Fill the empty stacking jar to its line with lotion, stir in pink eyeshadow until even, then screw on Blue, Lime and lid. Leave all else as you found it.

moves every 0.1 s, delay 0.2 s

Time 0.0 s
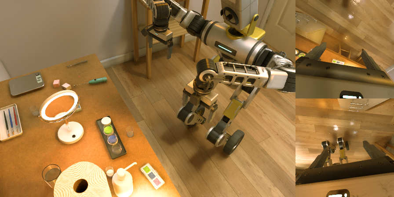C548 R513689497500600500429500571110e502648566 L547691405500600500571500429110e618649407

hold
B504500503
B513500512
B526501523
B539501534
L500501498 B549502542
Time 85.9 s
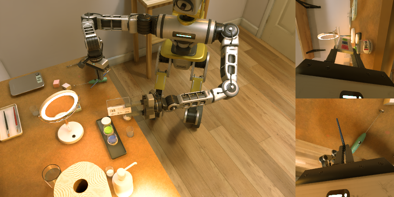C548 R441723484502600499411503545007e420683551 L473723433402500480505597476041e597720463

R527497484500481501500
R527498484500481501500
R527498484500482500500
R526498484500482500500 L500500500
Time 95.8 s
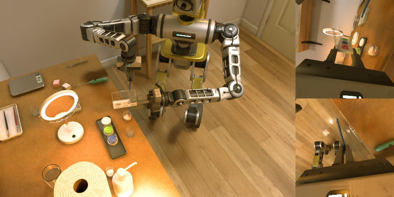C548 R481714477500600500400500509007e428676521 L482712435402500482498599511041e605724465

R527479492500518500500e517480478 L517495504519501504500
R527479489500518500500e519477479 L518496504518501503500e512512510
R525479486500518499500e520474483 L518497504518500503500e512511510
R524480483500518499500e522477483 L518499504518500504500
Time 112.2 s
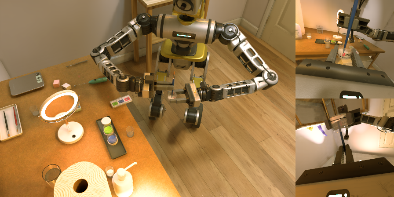C548 R527693442600503495505500600007e439703507 L523711443401500488488501599040e646714474

R508500513
R499500515
R490499512
R485499503
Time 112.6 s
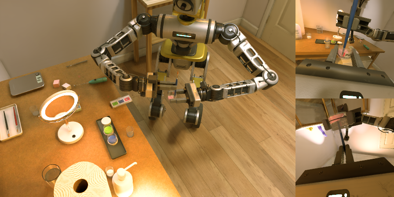C548 R530693445600503494506500600007e438704509 L523711443401500488488500599040e646714474

R486500494
R494500487
R502500485
R511500490
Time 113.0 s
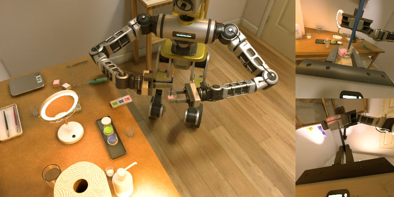C548 R525693444600503495505500600007e437704510 L523711443401500488488500599040e646714474

R516500497e505498493
R513500507e499498500
R506500514e494500507
R496500515e491500511
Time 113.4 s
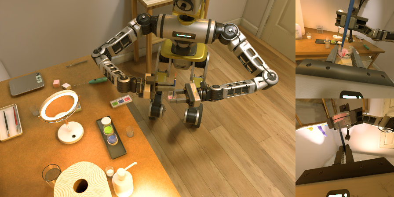C548 R530693442600503495505500600007e439703507 L523711443401500488488500599040e646714474

R488500510
R485500501
R487500492
R495500486
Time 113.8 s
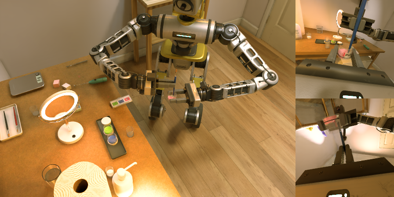C548 R526693446600503494506500600007e436703511 L523711443401500488488500599040e646714474

R505499485
R513500491
R515500500
R511500509
